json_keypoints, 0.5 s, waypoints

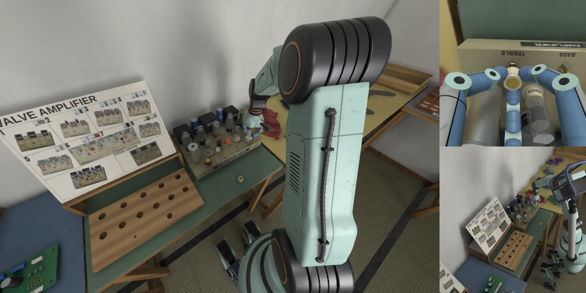R 401 -226 97, -1 1 -100, 45 89 0, 16, tips 0 -15 146, 13 9 145, -14 9 145. Base. Camera 43 170 629, 55 -34 -77, -52 -85 0
{"arm": {"points": [402.2, -227.0, 216.8, 392.8, -242.2, 96.8, 408.9, -210.2, 96.9], "thumb": [0.0, -15.0, 145.6], "index": [12.8, 8.7, 145.5], "middle": [-14.5, 9.3, 145.4]}, "base": [0.0, 0.0, 0.000]}

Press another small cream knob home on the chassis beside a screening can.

{"arm": {"points": [401.3, -227.0, 211.3, 392.3, -245.1, 91.1, 411.3, -207.3, 91.5], "thumb": [0.0, 14.0, 126.6], "index": [-18.4, -13.0, 117.4], "middle": [18.6, -11.7, 117.4]}, "base": [-0.1, 0.2, 0.000]}
